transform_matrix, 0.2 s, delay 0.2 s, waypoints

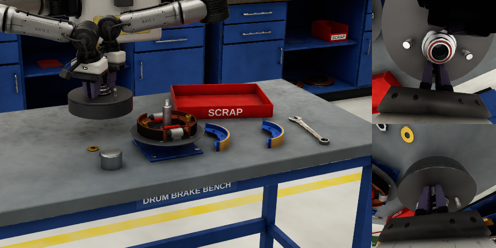R 430 -209 139, -9 9 -99, -72 -70 0, 11. L 366 -144 138, 9 -9 -99, -71 -70 0, 11. Base. Camera 2049 -642 682, -85 39 -36, 41 91 1
right matrix: 0.692 -0.716 -0.088 0.430 -0.711 -0.698 0.089 -0.209 -0.126 0.001 -0.992 0.139; gripper: 0.011
left matrix: 0.699 -0.710 0.088 0.366 -0.705 -0.704 -0.087 -0.144 0.124 -0.002 -0.992 0.138; gripper: 0.011
base: 0.000 0.000 0.000

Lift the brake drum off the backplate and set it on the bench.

right matrix: 0.693 -0.710 -0.124 0.422 -0.700 -0.704 0.119 -0.199 -0.171 0.004 -0.985 0.093; gripper: 0.000
left matrix: 0.696 -0.707 0.126 0.378 -0.697 -0.707 -0.122 -0.154 0.176 -0.003 -0.984 0.094; gripper: 0.000
base: 0.000 0.001 0.000
